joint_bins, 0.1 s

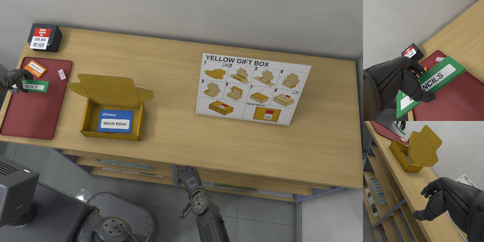R joints 45 100 -86 127 126 -10 -64, 343 -308 138, 15 15 -98, 69 69 21, 44, tips 12 11 104, 17 67 106, 3 68 106, -11 68 102, -24 69 91. L joints 56 89 -87 101 51 -25 56, 461 473 112, 7 -12 -99, -97 -26 -4, 47, tips 13 -4 104, 18 -64 105, 4 -64 105, -10 -64 102, -23 -60 92. Torso joints 840. Base. Camera 147 -372 1303, 33 14 -93, 40 -92 0

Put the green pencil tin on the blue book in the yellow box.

128 128 128 128 128 128 128 139 128 128 128 128 128 128 128 128 128 128 128 128 128 128 128 128 128 128 128 128 128 128 104 128 128 128 128 128 128 128 128 128 128 128 128 128 128 128 128 128 128 128
